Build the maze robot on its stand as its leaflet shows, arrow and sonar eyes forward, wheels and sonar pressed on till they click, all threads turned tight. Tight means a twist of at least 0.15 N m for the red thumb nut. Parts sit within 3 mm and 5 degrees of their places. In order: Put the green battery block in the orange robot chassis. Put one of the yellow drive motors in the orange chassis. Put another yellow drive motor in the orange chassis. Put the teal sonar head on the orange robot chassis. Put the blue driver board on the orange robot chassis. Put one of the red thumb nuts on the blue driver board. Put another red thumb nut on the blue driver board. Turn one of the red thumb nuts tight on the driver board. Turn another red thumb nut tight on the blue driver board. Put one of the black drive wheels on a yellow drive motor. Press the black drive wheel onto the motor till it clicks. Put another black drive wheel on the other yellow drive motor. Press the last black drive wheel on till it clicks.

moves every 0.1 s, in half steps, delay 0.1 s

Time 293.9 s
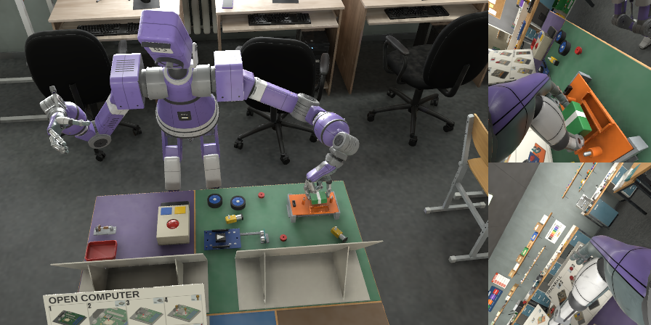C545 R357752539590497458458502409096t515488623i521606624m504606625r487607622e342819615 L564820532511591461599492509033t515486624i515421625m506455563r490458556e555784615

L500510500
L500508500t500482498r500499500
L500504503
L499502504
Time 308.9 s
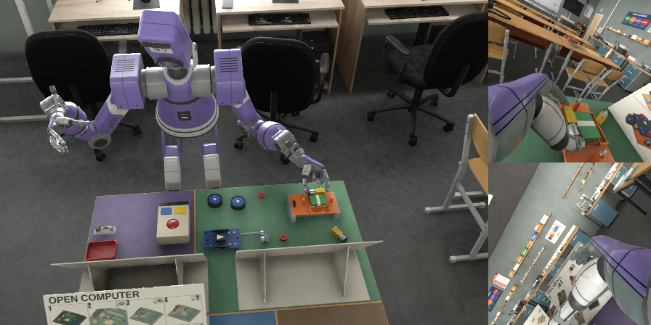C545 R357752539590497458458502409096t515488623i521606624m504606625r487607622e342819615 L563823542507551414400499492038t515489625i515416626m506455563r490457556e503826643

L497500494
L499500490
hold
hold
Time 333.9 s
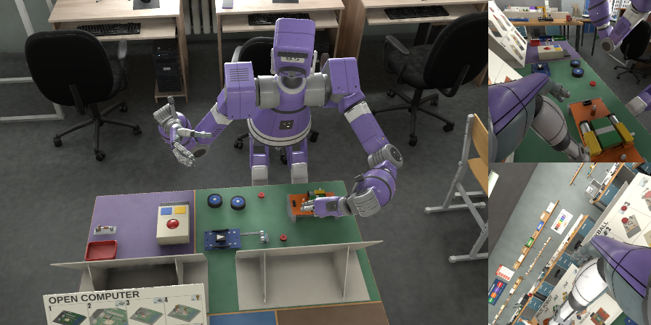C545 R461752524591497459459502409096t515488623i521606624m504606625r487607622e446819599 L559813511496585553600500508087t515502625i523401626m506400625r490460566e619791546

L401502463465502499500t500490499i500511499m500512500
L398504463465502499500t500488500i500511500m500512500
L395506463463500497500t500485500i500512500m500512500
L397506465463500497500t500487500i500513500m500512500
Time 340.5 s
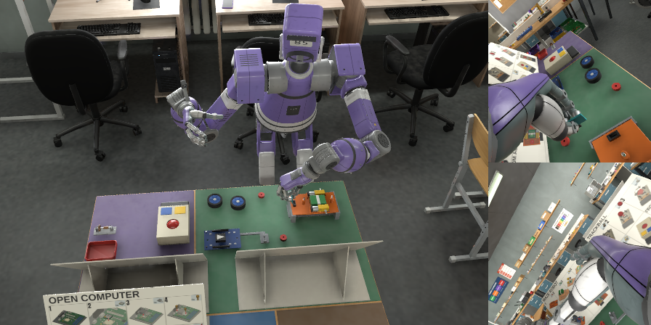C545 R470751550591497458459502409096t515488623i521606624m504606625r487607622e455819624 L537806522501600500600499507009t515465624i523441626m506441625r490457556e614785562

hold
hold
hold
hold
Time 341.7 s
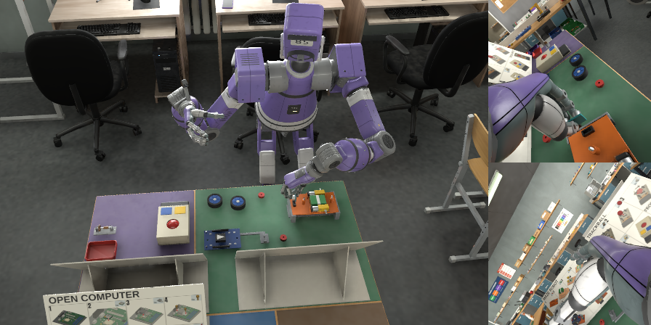C545 R470752549591497459459502409096t515488623i521606624m504606625r487607622e455819624 L541816529500600500600500508009t515465624i523441626m506441625r490457556e621793569

L501520501
L500508500
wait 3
L500500500
L500504500501500499500
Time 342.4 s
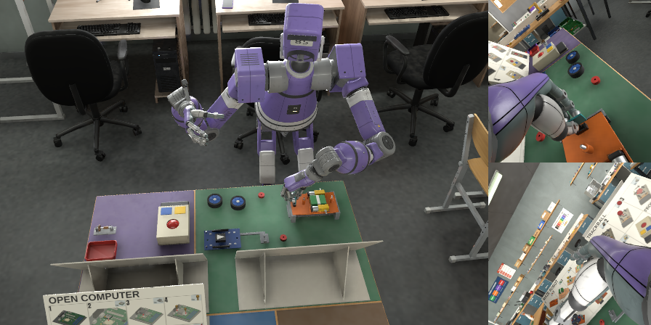C545 R470752549591497459459502409096t515488623i521606624m504606625r487607622e455819624 L541819529500600500600500508009t515465624i523441626m506441625r490457556e621795569

L500508500
L500508500501500499500
L500508500
L500508500
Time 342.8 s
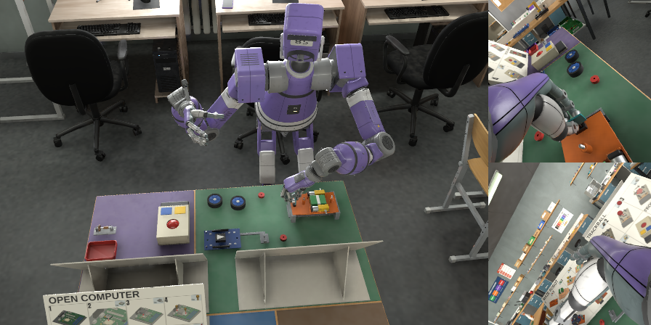C545 R470752549591497459459502409096t515488623i521606624m504606625r487607622e455819624 L541820529501600501600499508009t515465624i523441626m506441625r490457556e621795569

L500508500
L500506500
L500506500
hold
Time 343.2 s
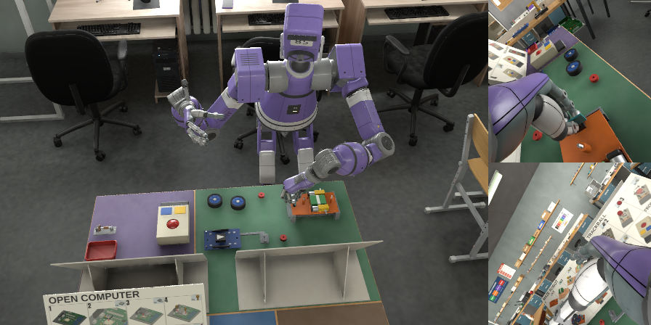C545 R470752549591497458459502409096t515488623i521606624m504606625r487607622e455819624 L541822529501600501600499508009t515465624i523441626m506441625r490457556e621795570

hold
hold
L501504501t503472487i498516493m499514493
L501508501t503471487i498517493
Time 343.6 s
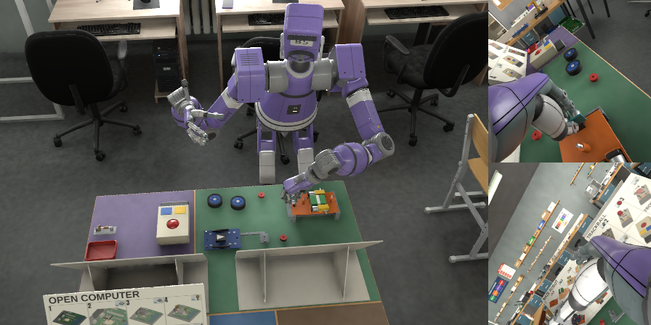C545 R470752549591497458459502409096t515488623i521606624m504606625r487607622e455819624 L541822530501600501600499508009t515465624i523442626m506441625r490457556e621796570

L500510500
L500512500
L501516501
L503518500
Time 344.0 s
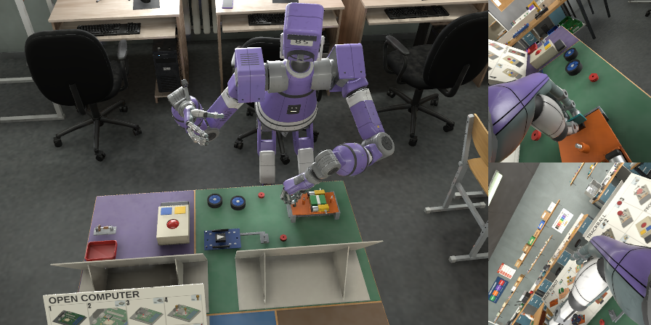C545 R470752549591497459459502409096t515488623i521606624m504606625r487607622e455819624 L540823530500600501600500508008t515465624i524442625m505441625r490457556e621796570

L503518500
hold
hold
L503510500
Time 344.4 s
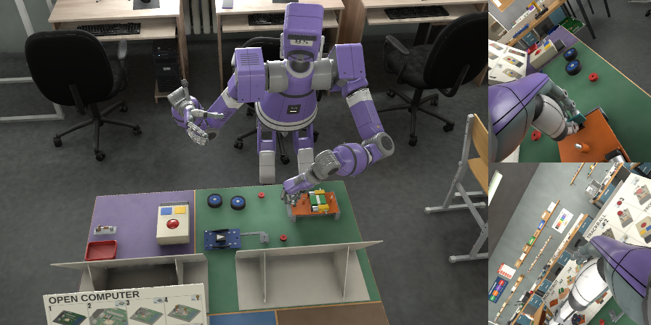C545 R470752549591497459459502409096t515488623i521606624m504606625r487607622e455819624 L540823530500600500600500508008t515465624i524442625m505441625r490457556e621796570

L503504500
L503500500
L501496501
L501494501
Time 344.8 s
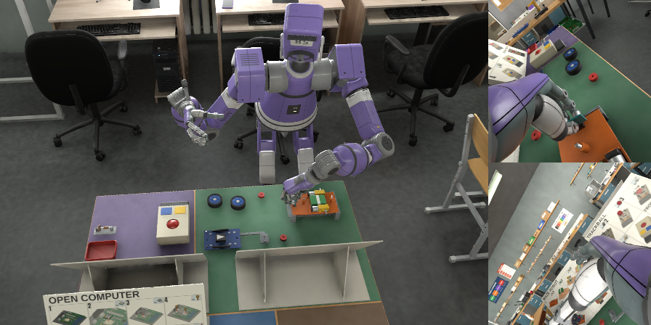C545 R470752548591497458459502409096t515488623i521606624m504606625r487607622e455819624 L541823530501600501600499508009t514465624i524442625m505441625r490457556e621796570

hold
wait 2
L500500500
Ri499500500m500493500r500499500
Ri497500500m500467494r500480501
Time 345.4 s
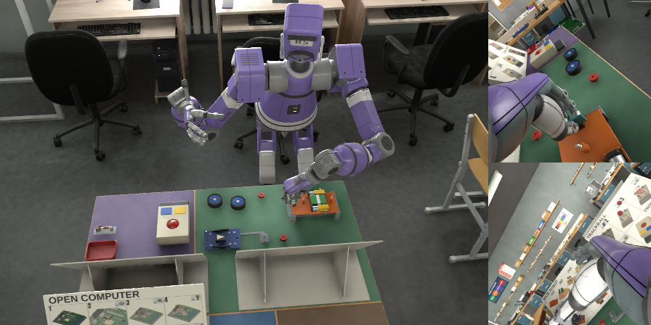C545 R470752549591497459459502409096t515488623i521606624m504605625r487606622e455819624 L541822530501600501600499508009t514465624i524442625m505441625r490457556e621796570

Ri495500500m501445473r501448487
Ri495500500m502449457r502437457
Rm502472461r502458447
Rr502486461 Lt504471486i496517492
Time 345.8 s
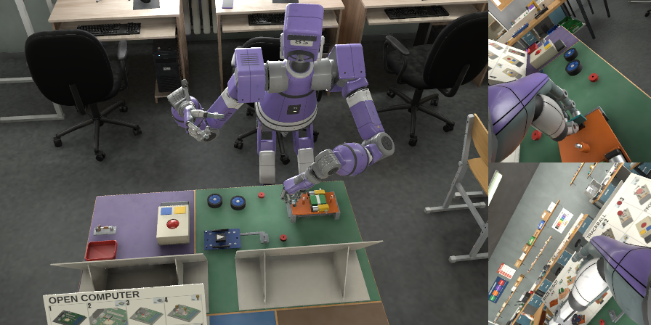C545 R470752549591497458459502409072t515488623i515605624m506545585r489540583e455819624 L541822530501600501600499508009t514465624i524442625m505441625r490457556e621796570

Rm500497492r501499486
Rm500500494r500500495
hold
hold
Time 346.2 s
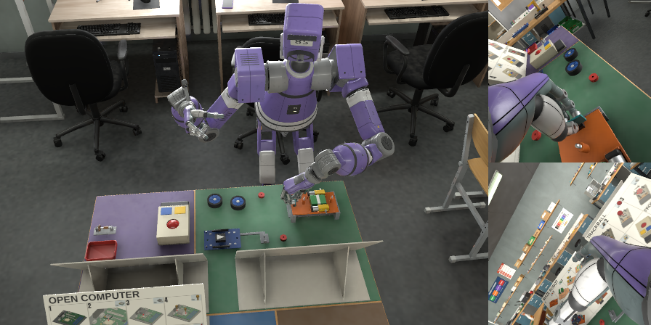C545 R470752549591497458459502409072t515488623i515605624m506544574r490540567e455819624 L541822530501600501600499508009t514465624i523442625m505441625r490457556e621796570

Lt504473489i497515494m500512494
Lt502487496i499507498m500506498
Lt500501500i501500500m499500500
L500498500i500499500m500499500
Lt500501500i500498500m500498500
Lt500501500i500498500m500498500
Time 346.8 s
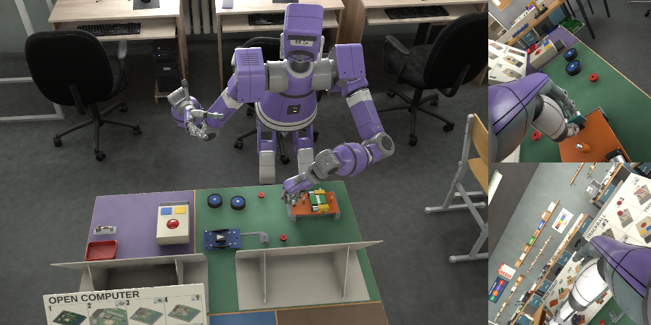C545 R470752549591497459459502409072t515488623i515605624m506544574r490540567e455819624 L541822530501600501600499508013t514468624i523440626m505439626r490457556e621796570

Lt500503499i500497499m500497499
Lt501505500i500495500m500496500r500502504
Lt501504500m501496500r500503506
Lr500503507
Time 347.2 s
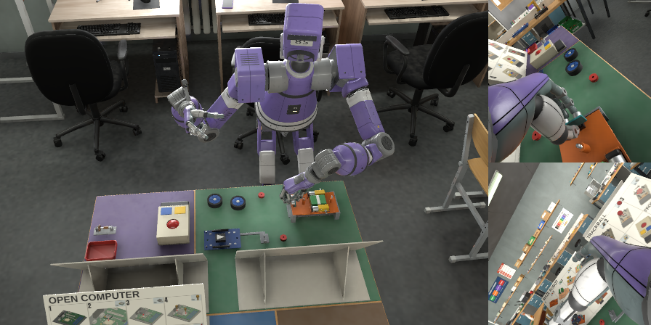C545 R470752549591497459459502409072t515488623i515605624m506544574r490540567e455819624 L541822530501600501600499508022t515472624i524435625m505435625r490459559e621796570

Lr500501506
hold
hold
L500492500r500500501
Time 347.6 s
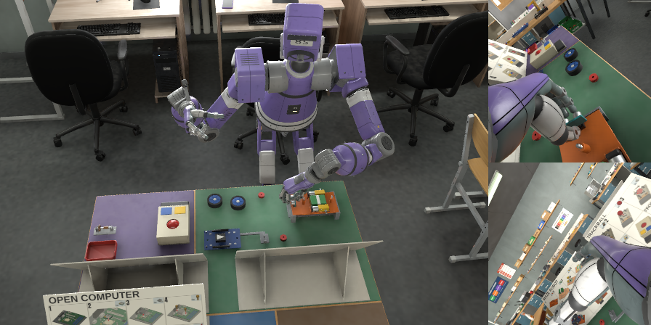C545 R470752549591497459459502409072t515488623i515605624m506544574r490540567e455819624 L541822530501600501600499508023t515472624i524434626m506434625r490460565e621796570

L500478500r500500501
L500462500
L503452500
L518450499497496500500
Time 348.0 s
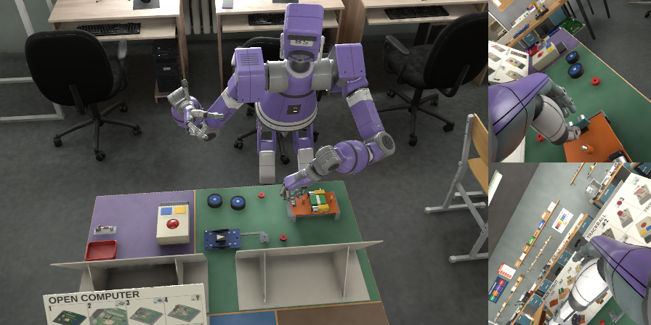C545 R470752549591497459459502409072t515488623i515605624m506544574r490540567e455819624 L541815530501600501600499508023t515472624i524434626m506434625r490460566e621793568

L542458497492492500500
L576468497483486500500
L603476498477480500500
L620482498473476499500
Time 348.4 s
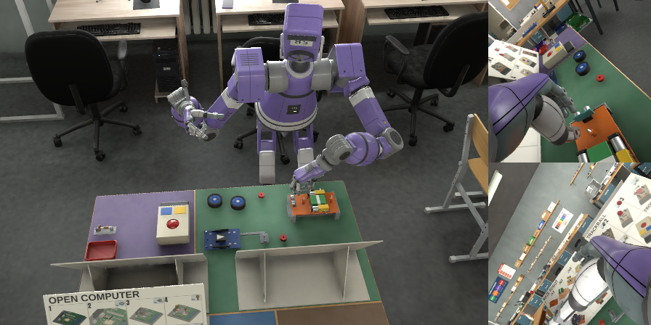C545 R470752548591497459459502409072t515488623i515605624m506544574r490540567e455819624 L555808529501599490598501518023t515472624i524434626m506434625r490460566e633791573

L624486497472476500500
L627488497470476501500
L629488496472476503500
L627486497470478504500
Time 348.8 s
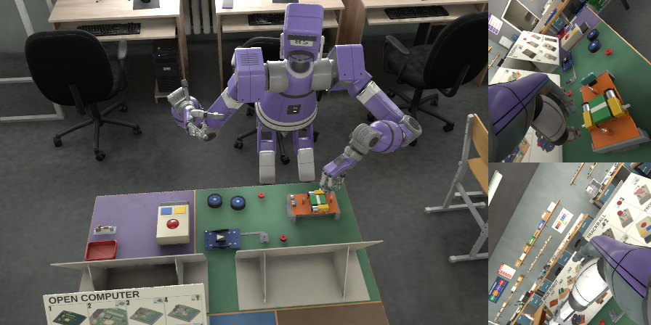C545 R470752549591497459459502409072t515488623i515605624m506544574r490540567e455819624 L581805527503595470594507534023t515472624i524434626m506434625r490460566e654789592

L624486497472478506500e581458617
L609490498476482504500
L589492496479484504500
L555494496486490503500
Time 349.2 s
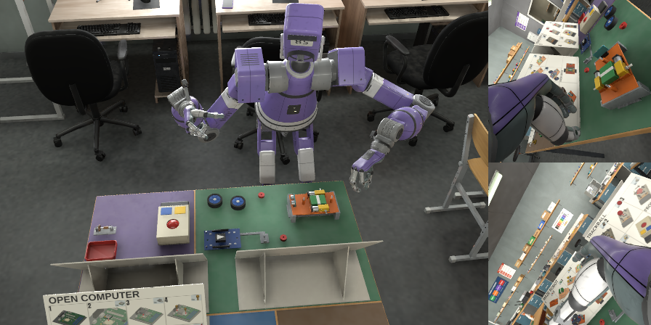C545 R470752549591497459459502409072t515488623i515605624m506544574r490540567e455819624 L604802526505588454588518544023t515472624i524434626m506434625r490460566e667780614

L524498499
hold
hold
hold
hold
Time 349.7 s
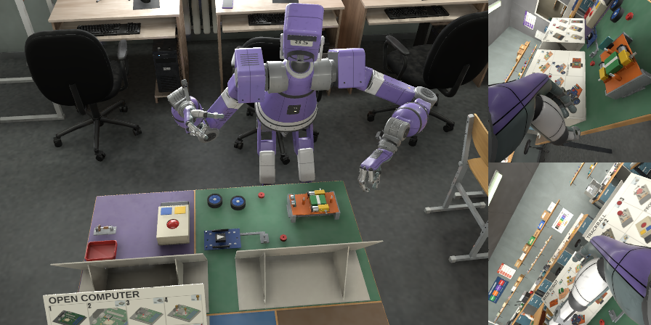C545 R470752549591497459459502409072t515488623i515605624m506544574r490540567e455819624 L607802526506587452587519545023t515472624i524434626m506434625r490460566e669778617

hold
R503498497501498496500
R507494493501494490500
R513490487501492484500
R516486482503488477500e500498489
R521482476506484469500e497496486
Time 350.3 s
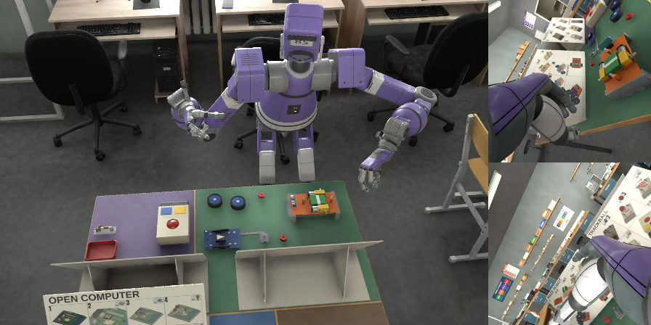C545 R472750547592490462463507407072t515488623i515605624m506544574r490540567e455818622 L607802526506587452587519545023t515472624i524434626m506434625r490460566e668778617

R524478473507482462500e497498483
R528478469511478458500e497498477
R531476463515474450500e497496475
R532476459520472446500e497496472
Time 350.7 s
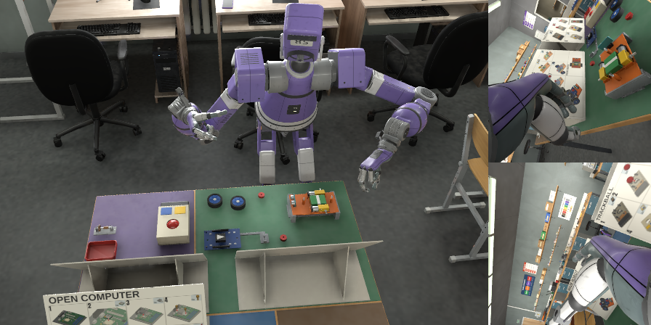C545 R477744541591467475481521404072t515488623i515605624m506544574r490540567e454818618 L607802526506587452587519545023t515472624i524434626m506434625r490460566e668778617

R535478450525468441500e497496472
R537482446530466439500e497494469
R539488441537464435500e497492469
R544498433545462432500e496492467
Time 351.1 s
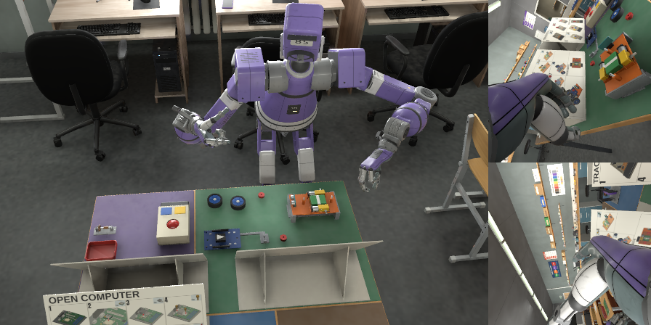C545 R484739531574434485517539410072t515488623i515605624m506544574r490540567e453816611 L607802526506587452587519545023t515472624i524434626m506434625r490460566e668778617

R547508428551462432500e496490467
R549520422556460432500e497488466
R554534418564460433500e494486466
R559552415569462433500e494484466
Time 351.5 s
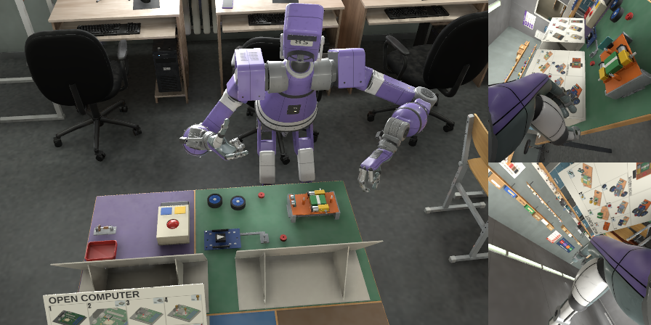C545 R493740516541413473562549438072t515488623i515605624m506544574r490540567e453814604 L607802526506587452587519545023t515472624i524434626m506434625r490460566e668778617

R565572412575464433500e493484467
R565588418578468439500
R566604422583472439500
R562606432580478439500
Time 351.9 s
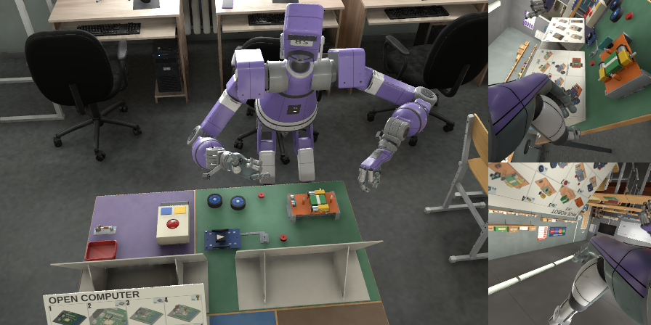C545 R505756496513425435592533481072t515488623i515605624m506544574r490540567e453811597 L607802526506587452587519545023t515472624i524434626m506434625r490460566e668778616

R558602436580484436500
R548586441579492435500
R532568445578500433500
R518552448578508433500
